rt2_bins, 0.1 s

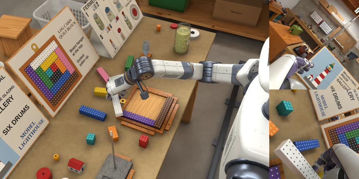R 605 -177 72, 20 -22 -95, 79 61 3, 13, tips 15 28 124, 15 67 125, 7 45 63, -10 43 56, -22 42 51. L 454 421 257, 65 -76 -6, -76 -65 -3, 96, tips 15 12 123, 21 -106 124, 4 -106 125, -13 -107 122, -28 -104 102. Base. Camera 197 569 1043, 27 -62 -74, -92 -39 0

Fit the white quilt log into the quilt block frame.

0 119 116 128 124 125 105 255 128 128 128 128 128 128 128 128 128 128 128 128 128 128 128 128 128 128 128 128 128 0 128 128 128 128 128 128 128 128 128 128 128 128 128 128 128 128 128 128
